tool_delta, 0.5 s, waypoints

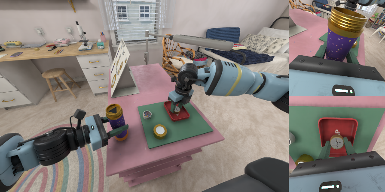R 173 399 343, 0 100 1, 88 -1 48, 42. L -93 343 223, 80 25 55, 57 2 -82, 54. Base. Head -15 42. Camera 435, 0 67 74, 100 0 0

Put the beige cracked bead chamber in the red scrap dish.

R500500501500500500515 L500499500500500499490 B500500500
